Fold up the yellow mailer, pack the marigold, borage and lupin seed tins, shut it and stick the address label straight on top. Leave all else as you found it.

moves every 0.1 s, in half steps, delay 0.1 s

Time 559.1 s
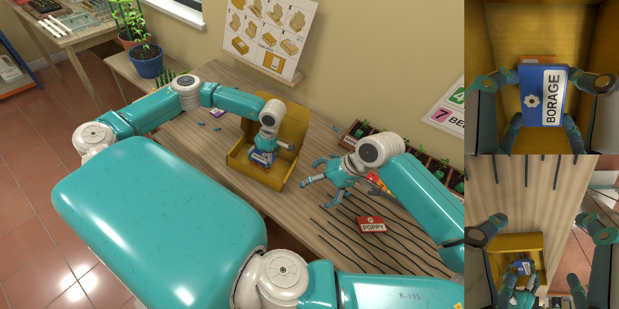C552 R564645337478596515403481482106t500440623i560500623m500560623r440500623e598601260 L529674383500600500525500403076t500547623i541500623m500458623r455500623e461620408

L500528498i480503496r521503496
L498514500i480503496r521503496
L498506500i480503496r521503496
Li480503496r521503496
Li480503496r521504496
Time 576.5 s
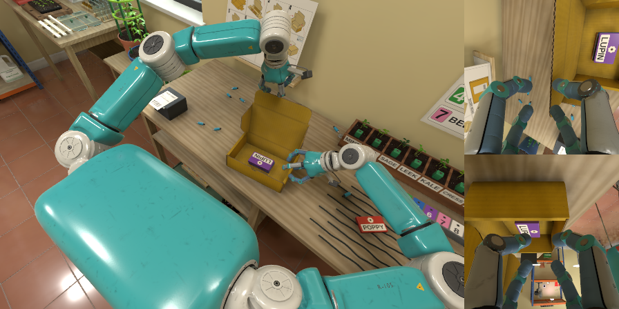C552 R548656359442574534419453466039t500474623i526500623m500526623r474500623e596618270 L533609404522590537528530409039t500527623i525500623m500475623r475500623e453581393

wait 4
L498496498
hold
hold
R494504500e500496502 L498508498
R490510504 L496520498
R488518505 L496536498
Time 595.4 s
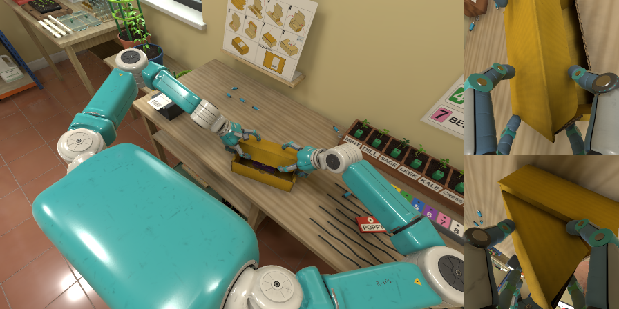C552 R550658369464577552421504439086t500450623i548500623m500550623r450500623e595618273 L512659385562577512514504401086t500549623i550500623m500450623r453500623e420606418

R500500500500502500500m500497501 Lr494500500
Ri507500500 Lr493500500
hold
Rm500497500 Lm500502500r492500500
R496502500494496494500i508500500 L504504498504502508500t500499500
R494506502489494483500 L508506496505506520500r491500500
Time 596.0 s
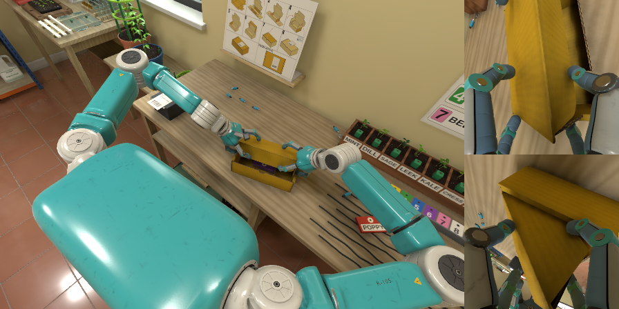C552 R550658369465578552421505439086t500450623i548500623m500550623r450500623e595618274 L512659385562578512515504401086t500549623i550500623m500450623r453500623e421605418

R490510504483490477500 L510510494505510530500
R488512501479486475500i508500499 L510514492504512534500r490500499
R488512499481486477500i509500499 L508512490503512530500
R490510496485488483500 L505510488501512522500m500504500
R490508494489488487500i510500499 L501510488499512516500t500499500r489500499
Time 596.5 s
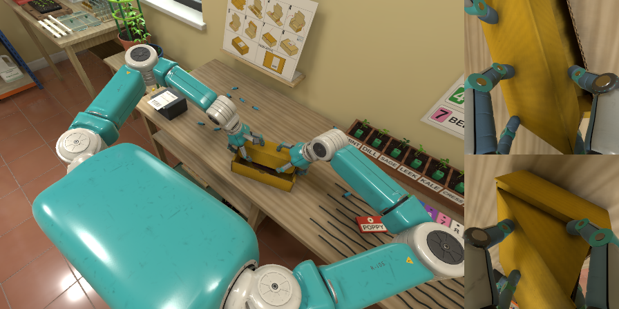C552 R548660369476590538428510431085t500450623i548500623m500549623r450500623e593614284 L514661384543590511504510401087t500549623i550500623m500449623r452500623e431601414

R492508494490490490500 L499508488499510512500t500499500r489500500
R494506494492494494500i511500500m500498500 L492498490500506508500t500499500
Rr502500501 L486486493i498500500
R498504496498498500500i511500500 L483476485496500504500t500501500i498500501m500501501
Rm500495500 L483466473490500504500t500501500m500499500r503500500
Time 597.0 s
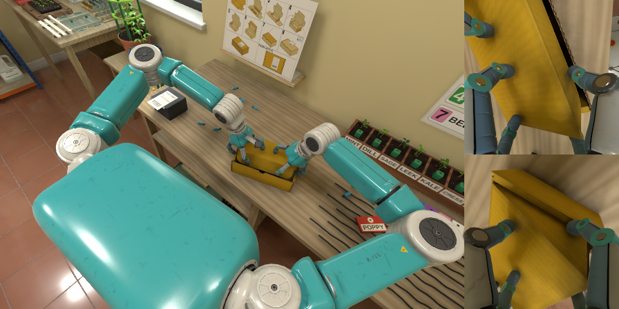C552 R547661368481593530434511426087t500450623i548500623m500552623r449500623e592613288 L513661382534594508496510401083t500549623i550500623m500452623r444500623e433600413

R498504496i511500500 L486466457484502505500r507500500
Rm500494500r503500500 L488470449482502507500r508500500
L495480444486500507500i500500499m500499500
Ri512500499r503500500 L503494446e527488485
Rm500493500 L504514464498500500500
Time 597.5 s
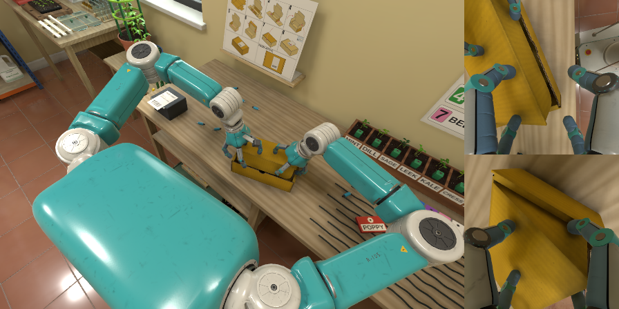C552 R546661368481593530434511426087t500451623i549500623m500552623r449500623e592613288 L510654370529595495496496400085t500549623i549500624m500451623r449500623e434597412

Rr503500500 L501530480i501500500
Rr501500500 L500540492
Rm500492500r499500500 L502544496m500506501
R502500496m500490500 L500540498m500506501
R506494496i513500500m500487500 L500534500m500506501
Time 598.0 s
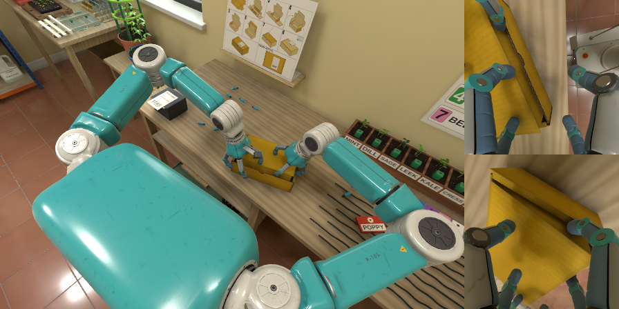C552 R546661368482594530435511425091t500451623i548500623m500555623r452500623e591613289 L510661365530595495496496400089t500550623i550500623m500447622r450500623e438599411

R510488492 L500522500m500506501
R510482490i508500500m500501500 L500510498
R506480492i494500500m500505500 L500504498
R504482494i490500500m500506500
hold
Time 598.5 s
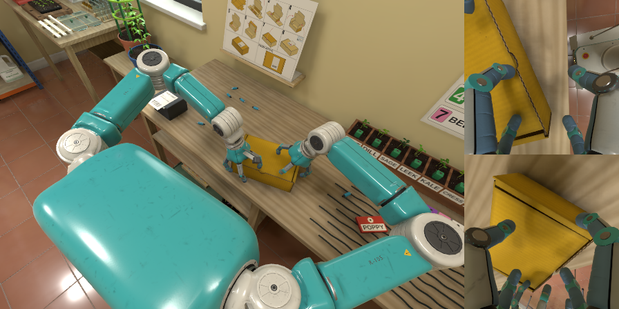C552 R548659366481594530434510426081t500451623i559500623m500545623r451500623e592612286 L511666365529595495496496400085t500550623i550500623m500451623r450500623e439602411

Lm500502500
R500498498
Lm500501500
R500496498t500502500i497500500m500496500r503500500 L498500498t500497500i496500500m500505500r504500500
R500488498t500511500i488500500m500488500r511500500 L498490498t500489500i488500500m500512500r512500500
R502476498i488500500m500488500r512500500 L496476500t500489500i488500500r512500500
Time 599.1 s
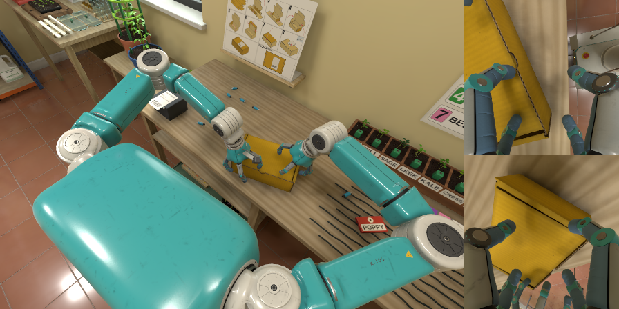C552 R549657366481594530434510425082t500452623i549500623m500548623r452500623e592611286 L510666365529595495496496400082t500548623i548500623m500453623r452500623e439602411

R508460498498502502500t500511500i488500500m500488500r512500500 L494456508498496502500t500489500i488500500m500512500r512500500
R516452501496506502500t500503499i495500499m500495499r505500499 L487446517498488502500t500488500i488500500m500512500r512500500
R542462508492514506500t500514497i481500495m500480495r519500495e496478500 L476446541500472504500t500488500i488500500m500512500r512500500
R567478515486524509500t500504500i496500500m500497500r503500500 L463452564498454506500t500488500i488500500m500511500r512500500
R589490522481532511500t500512497i485500496m500485496r516500496 L456458582498440506500t500496499i494500499m500506499r505500499
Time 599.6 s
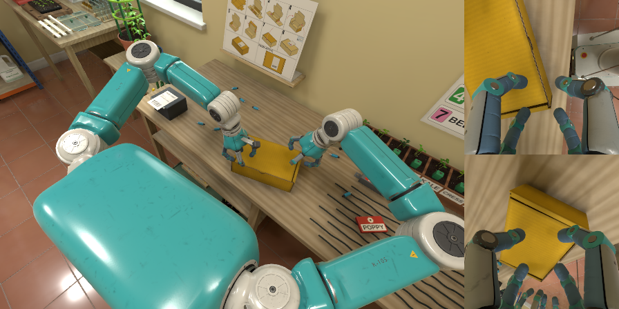C552 R556649367480594526428504431047t500468622i530500621m500529621r470500621e592607285 L506655372528596498511495401045t500529623i530500623m500471623r470500623e433597412

R597498525477536511500t500497501i504500502m500506502r495500502 L452460590498434506500t500486495i480500492m500520492r519500493e434468509
R599502525475538511500t500497501 L452462590498434504500t500499500i498500500m500502500r502500500e436470505
R595500522478538509500 L452462590500434502500t500490497i487500495m500513495r514500495e436474503
R575500518484530507500i504500501 L452464592502432502500t500504502i506500503m500493503r495500503
R554498511488520503500 L454464588502434500500
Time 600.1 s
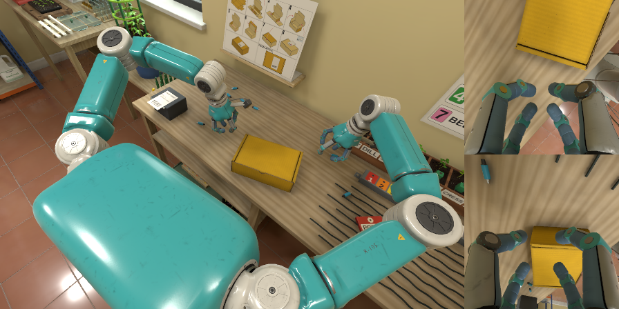C552 R582648374477596514410484459051t500468623i532500623m500532623r468500623e589607294 L493644397522597511567494426021t500519621i516500620m500485620r483500620e415589414

R528498505494512500500 L463470568502448498500
L474478547502464498500t500502501i504500502m500496502
L485488523502482498500
R500496498500500500500 L496494506
L500496498500500500500
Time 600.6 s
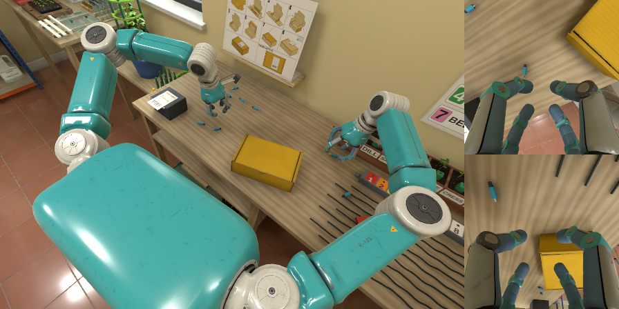C552 R587648375477597511408482467052t500467623i533500623m500533623r468500623e586607298 L486639411518596520589493454033t500523623i524500623m500477623r477500623e405586414

hold
B499500500
L498498498 B491500504
B477500512
B464499520
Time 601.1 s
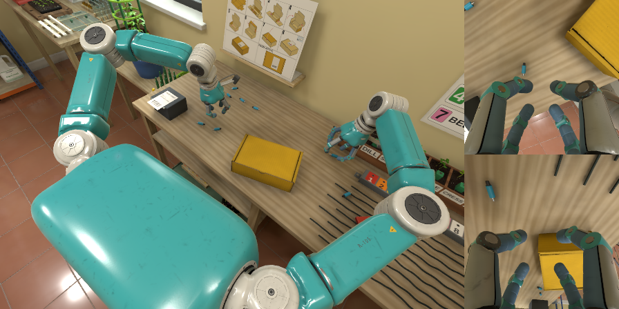C552 R584649374476597511408481465052t500467623i533500623m500533623r468500623e584607296 L482640408517597519589493455033t500523623i524500623m500477623r477500623e401586409

B459500523
L498496498 B464501521
R502502502 B477502518
R502502502
hold
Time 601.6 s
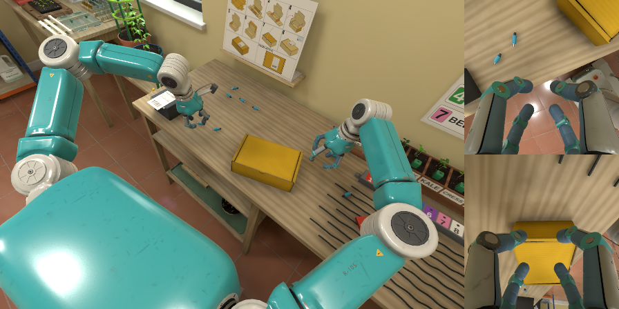C552 R571648366476597510410482461052t500467623i533500623m500533623r468500623e576607290 L468639396516596521591493459033t500523623i524500623m500477623r477500623e389586395

hold
hold
hold
hold
hold
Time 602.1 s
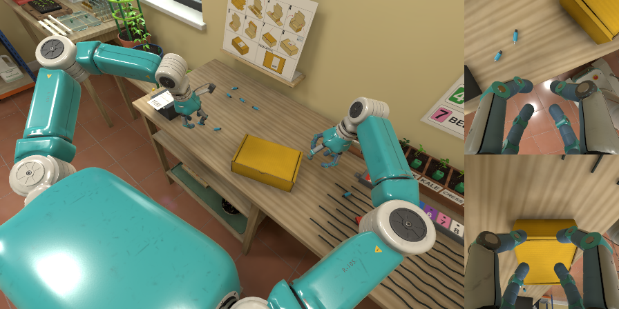C552 R570648368476597510410482460052t500467623i533500623m500533623r468500623e575607291 L467639396516597521592493460033t500523623i524500623m500477623r477500623e387586393

hold
hold
hold
B500500500
L498502498498500498500
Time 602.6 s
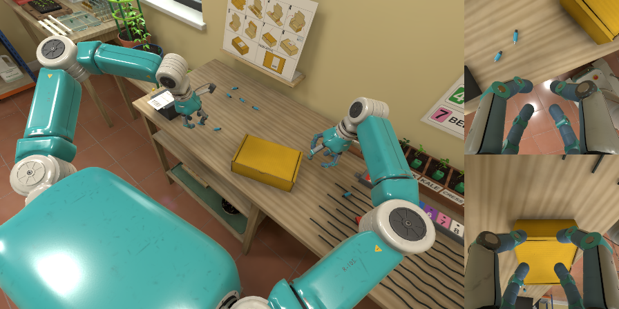C552 R570648368476597510410482460052t500467623i533500623m500533623r468500623e575607291 L467639396516597520592493460033t500523623i524500623m500477623r477500623e387586393

L496508498492502494500
L494518502488504489500
L492526504485504485500
L488530501481504481500
L484532503477504477500
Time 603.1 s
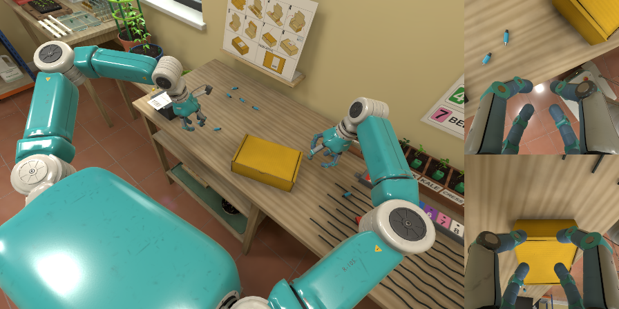C552 R570648368476597510410482460052t500467623i533500623m500533623r468500623e575607291 L465645396527596508589478460033t500523623i524500623m500477623r477500623e379592395

L482534507477502471500
L477534511478500467500
L471532515480496463500
L465528520486490461500
L457524528490486459500
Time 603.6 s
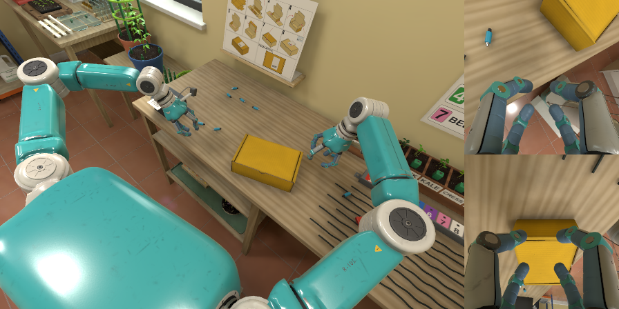C552 R570648368476597510410482460052t500467623i533500623m500533623r468500623e575607291 L460654399553585493579448467033t500523623i524500623m500477623r477500623e364602393

L448520536496482460500
L438516543504476462500
L428512547510472466500
L420508550515470473500
L414504550519468479500
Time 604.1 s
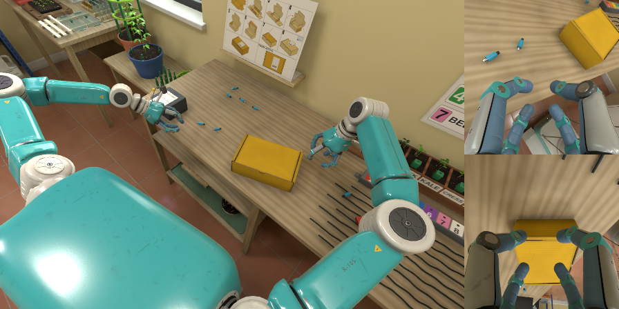C552 R570648368476597510410482460052t500467623i533500623m500533623r468500623e575607291 L444659410578562508562424480033t500523623i524500623m500477623r477500623e341606380

L410500548523468485500
L408498544526468491500
L406494540528468497500
L408492534530470501500
L417488526528474505500
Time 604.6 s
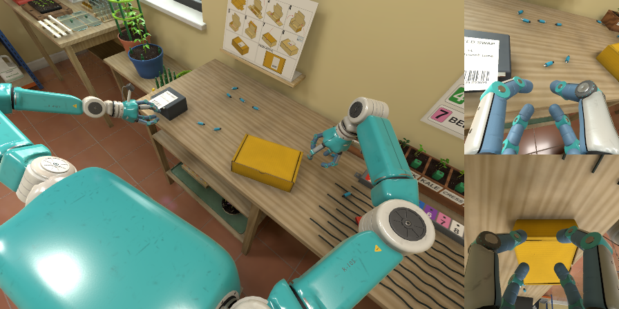C552 R570648368476597510410482460052t500467623i533500623m500533623r468500623e575607291 L419658423576548545561423479033t500523623i524500623m500477623r477500623e329598364

L425488522524478509500e500456466
L437488515522482509500
L447488510518484509500
L460488508514488509500
L474492505510492506500
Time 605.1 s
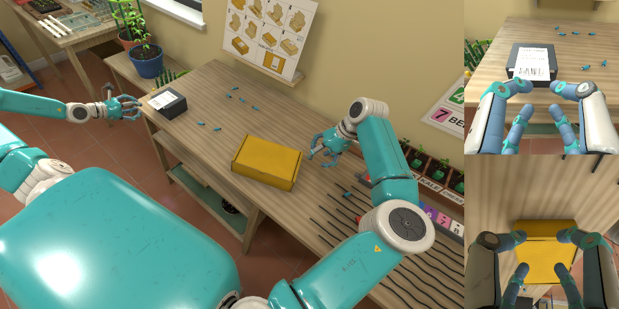C552 R570648368476597510410482460052t500467623i533500623m500533623r468500623e575607291 L402655429562542566570433476033t500523623i524500623m500477623r477500623e328587355

L486494501
hold
hold
L504508504502500498500
L508520510
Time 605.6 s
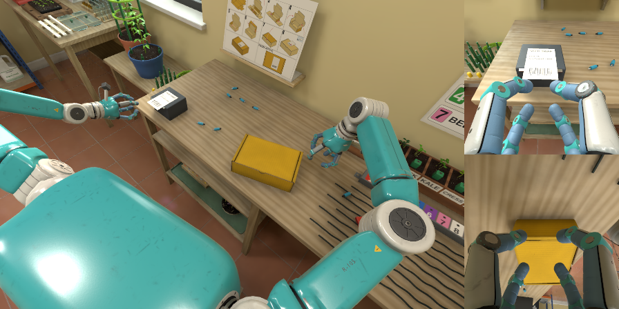C552 R570648367476597510410482460052t500467623i533500623m500533623r468500623e575607291 L400655430560540569572435475033t500523623i524500623m500477623r477500623e328586355

L515534517504500496500
L519542521506500494500
L517536519506500494500
L511526513504500496500
L506512504
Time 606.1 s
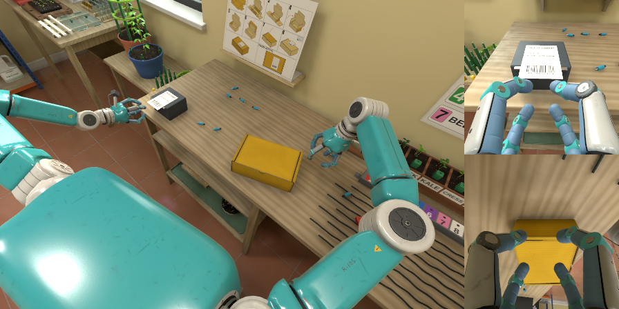C552 R570648368476597510410482460052t500467623i533500623m500533623r468500623e575607291 L404664434561535571570434472033t500523623i524500623m500477623r477500623e328597362

hold
hold
L506498508500506500500
L513500517500514500500
L519502527500520500500
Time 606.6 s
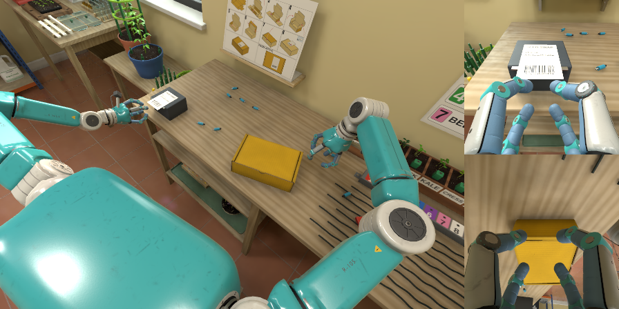C552 R570648368476597510410482460052t500467623i533500623m500533623r468500623e575607291 L405666436564535569568434470033t500523623i524500623m500477623r477500623e328600364

L524504533500522500500
L524504533500516500500
L523502531500508500500
L519496521
L513496513
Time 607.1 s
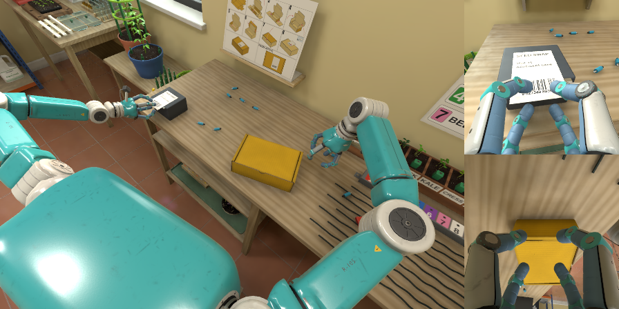C552 R570648368476597510410482460052t500467623i533500623m500533623r468500623e575607291 L411667445572535560564433461033t500523623i524500623m500477623r477500623e329609369

L506496506
hold
hold
Lt500497500i496500500m500504500r503500500
Lt500495500i494500500m500506500r504500500
Lr504500500
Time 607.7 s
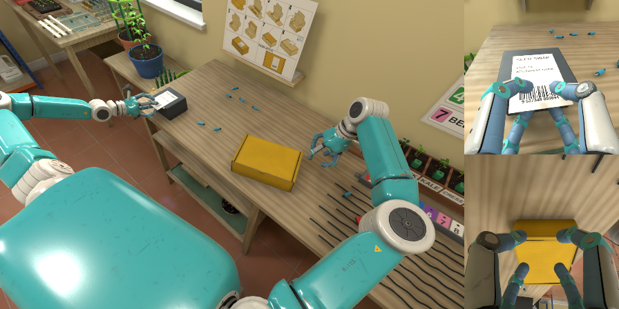C552 R570648368476597510410482460052t500467623i533500623m500533623r468500623e575607291 L413667446572535560564434461028t500521623i521500623m500479624r479500623e330611371

Lt500495500i494500500m500506500r504500500
Lt500495500i494500500m500506500r504500500
Lt500495500i494500500m500506500r505500500
Lt500495500i494500499m500506499r505500500
Lt500495500i494500499m500506499r505500500
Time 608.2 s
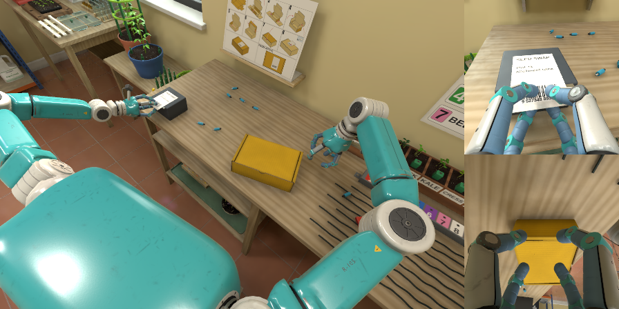C552 R570648368476597510410482460052t500467623i533500623m500533623r468500623e575607291 L413667446572535560564434461014t500514623i514500624m500487624r484500623e330611371

Lt500495500i494500500m500506500r505500500
Lt500495500i495500500m500505500r505500500
Lt500495500i495500500m500505500r505500500
Lt500495500i500500499m500501499r505500500
Lt500500499r506500500
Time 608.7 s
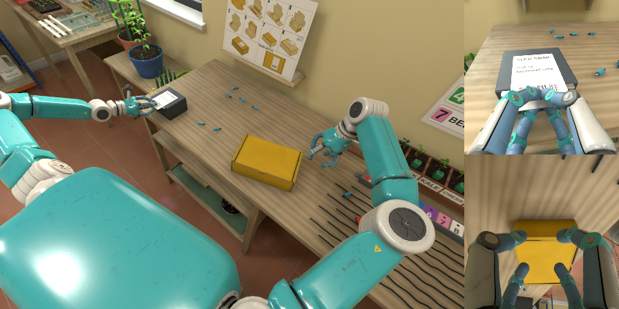C552 R570648368476597510410482460052t500467623i533500623m500533623r468500623e575607291 L413667446572535560564434461003t500508624i509500624m500491624r490500624e330611371

Lt500490493i483500490m500517489r515500491
Lt500479484i469500476m500532475r529500476
Lt500474480i463500468m500537467r534500467
Lt500474479i462500463m500538464r534500465
Lt500473477i461500460m500538462r535500463
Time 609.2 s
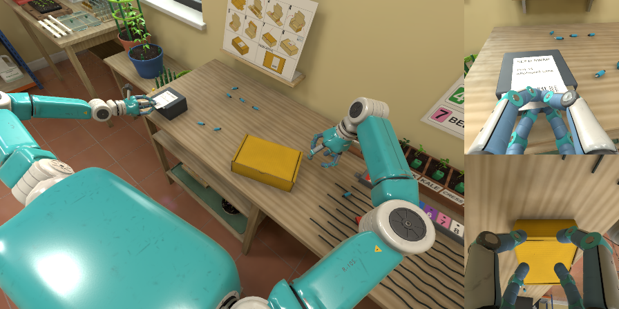C552 R570648368476597510410482460052t500467623i533500623m500533623r468500623e575607291 L413666446573534560564434461000t500505622i507500623m500494622r494500622e330611371

Lr535500464
Li462500461
hold
hold
hold
Le502494502
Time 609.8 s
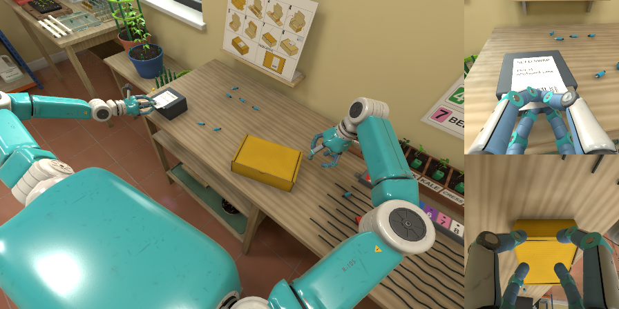C552 R570648368476597510410482460052t500467623i533500623m500533623r468500623e575607291 L413666446573534560563433461000t500505622i507500623m500495622r494500622e330611371

Le508488506
hold
L500506496e508492506
L500506496498502502500t500474478i462500460m501537463e508488506
Le508492506
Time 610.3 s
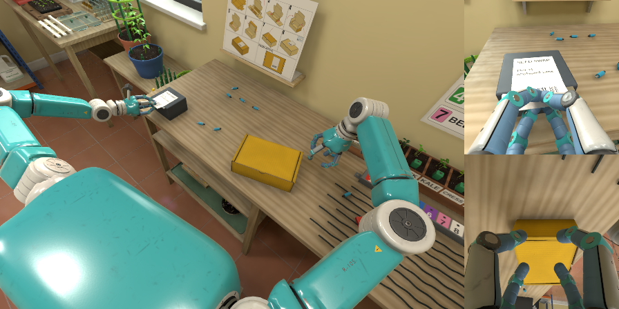C552 R570648367476597510410482460052t500467623i533500623m500533623r468500623e575607291 L413666446573533560563433460000t500505622i507500623m500494622r494500622e331608372

hold
L500500496e504492502
L500494496e502490500
L498482496e498488494
L498468496
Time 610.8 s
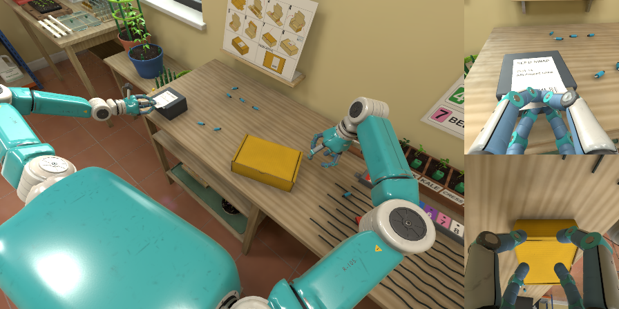C552 R570648368476597510410482460052t500467623i533500623m500533623r468500623e575607291 L413665446573534560564433461000t500505622i506500622m500494622r494500622e332606372

L498452496
L496444494
L494440492
L491436488
L491438478
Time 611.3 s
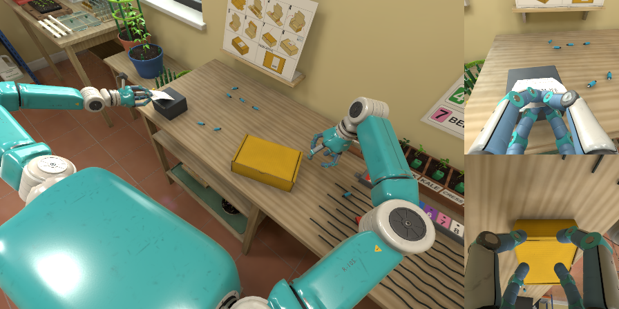C552 R570648368476597510410482460052t500467623i533500623m500533623r468500623e575607291 L412651445573535559564434461000t500505622i506500622m500495622r494500622e329599366

L494442466
L502460466502498498500
L511482478
L517496487500498500500
L517498489t501474478i463500461m501537463r535500463
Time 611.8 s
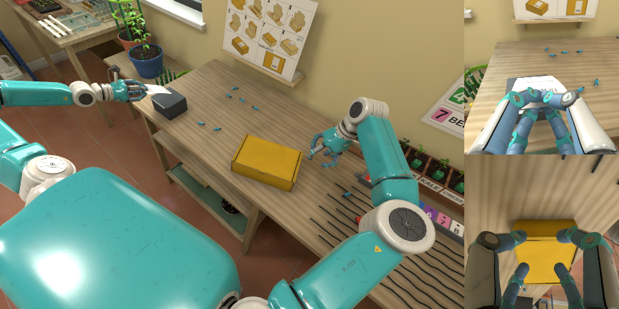C552 R570648368476597510410482460052t500467623i533500623m500533623r468500623e575607291 L412642439572534560563433461000t500505622i506500622m500495622r494500622e327595360

L517498487500498502500t501474478m501537463
L517496487t501474478m501537463
L515496489500498500500t501474478m501537463
L515496489500498500500t501474478m501537463
L517496489500498500500t501474478m502537463
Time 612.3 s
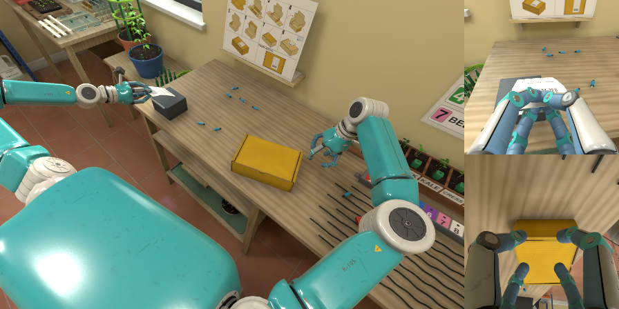C552 R570648368476597510410482460052t500467623i533500623m500533623r468500623e575607291 L417642436571534561565434462000t500505622i506500622m500495622r494500622e328594361

L517496487500498500500t501474478m502537463
L527496481500496500500t501474478m502537463
L552496468498496500500t501474478m502537463
L568500459498494500500t501474478m502537463
L582500450500492502500t501474478m502537463e523554557
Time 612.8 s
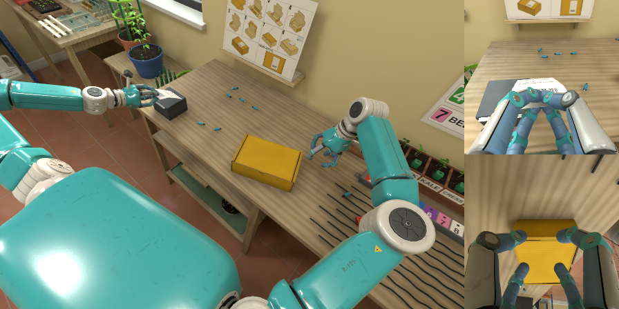C552 R570648368476597510410482460052t500467623i533500623m500533623r468500623e575607291 L427642430569535563566433465000t500505622i506500622m500495622r494500622e329596364

L593498444500492502500t501474478m502537463e545564574
L603496439500492502500t501474478m502537463
L599502441498492502500t501474478m502537463
L597498442500492500500t501474478m502537463
L597498442500490500500t501474478m502537463
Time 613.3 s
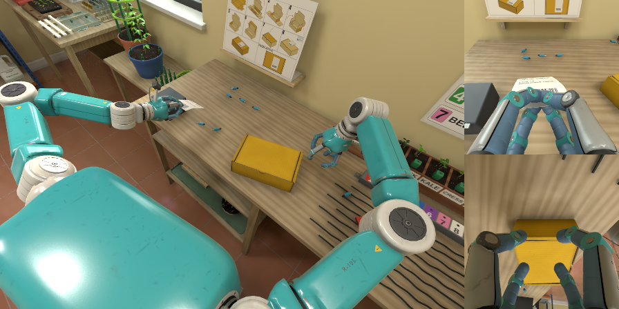C552 R570648368476597510410482460052t500467623i533500623m500533623r468500623e575607291 L452642415564536568569434470000t500505622i506500622m500495622r494500622e344615384

L599498441500490500500t501474478m502537463
L599498441500492500500t501474478m502537463
L597496440500492500500t501474478m502537463
L597496440500490500500t501474479m502537464
L597498440502490500500t501474479m502537464
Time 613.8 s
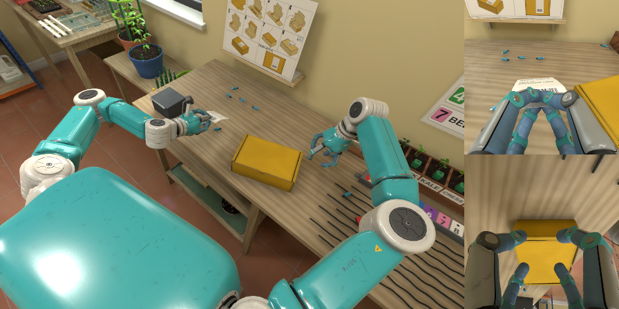C552 R570648368476597510410482460052t500467623i533500623m500533623r468500623e575607291 L482642399558536574571434477000t500505622i506500622m500495622r494500622e392631399

L599498441502492500500t501474479m502537464
L597498440500492500500t501474479m502537464
L597498440500492500500t501474478m502537463
L597498440502492500500t501474478m502537463e617506445
L597498440502492498500t501474479m502537464
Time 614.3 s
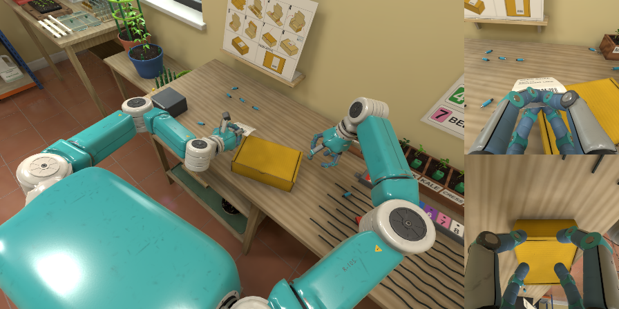C552 R570648368476597510410482460052t500467623i533500623m500533623r468500623e575607291 L509642384551535579573434482000t500505622i506500622m500495622r494500622e429632389

L591502444500494498500t501474479m502537464
L582508452500496498500t501474479m502537464
L568518463t501474479m502537464
L553526472500500500500t501474478m502537463
L537524484500500500500t501474478m502537463
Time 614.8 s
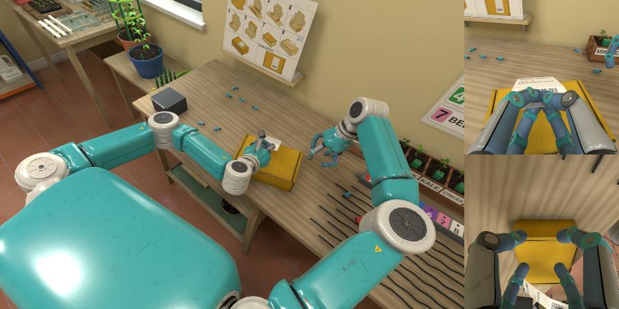C552 R570648368476597510410482460052t500467623i533500623m500533623r468500623e575607291 L530647372548534581573434485000t500505622i506500622m500495622r494500622e448633374

L525516489t501474479m502537464
L512508493t501474479m502537464
Lt501474479m502537464
Lt501474478m502537463
Lt501474478m502537463
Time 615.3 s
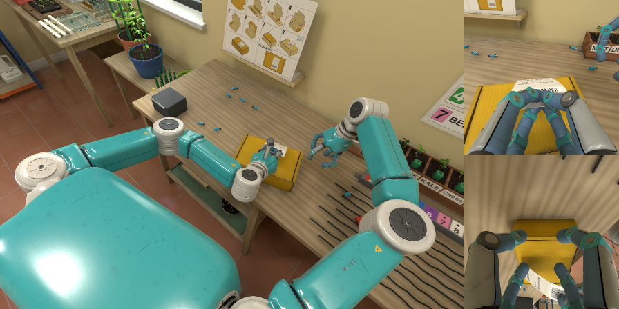C552 R570648368476597510410482460052t500467623i533500623m500533623r468500623e575607291 L534650371548534581573434485000t500505622i506500622m500495622r494500622e450634371

Lt501474478m502537463
L502498500t501474478m502537463
L504502502500498500500t501474478m502537463
R498498500 L504506504t501474478m502537463
R494498504502498498500 L506508506500496500500t501474478m502537463
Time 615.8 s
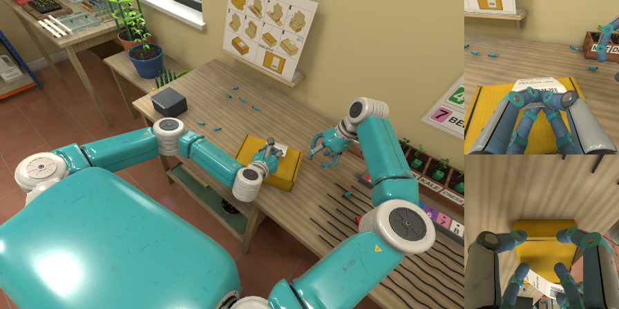C552 R570648368476597510410482460052t500467623i533500623m500533623r468500623e575607291 L535651372547534581573434485000t500505622i506500622m500495622r494500622e451634370

R481498513504494494500 L506512504t501474478m502537463
R467500526508488490500 L504514500500498500500t501474478m502537463
R456502536511486486500 L500516498t501474478m502537463
R450502542513484483500 L498516496t501474478m503537463
R450502544513482483500 L496516494498500500500t501475478m503537463
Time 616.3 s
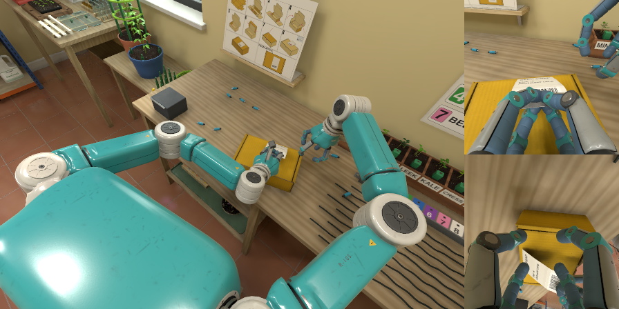C552 R563649374483598514413492451052t500467623i533500623m500533623r468500623e573607294 L536655373546535582574434487000t500505622i506500622m500495622r494500622e451636369

R448504546511482482500 L496514492496500502500t501475478m503537463
R450504544511482482500 L496514492494500502500t501475479m503537464
R448504544511482482500e470494535 L496514492492500504500t501475479m503537464
R450506540509484482500e471492531 L496512492490500504500t501475479m503537464
R454510534509486484500e473498529 L496510494488500503500t501475479m503537464
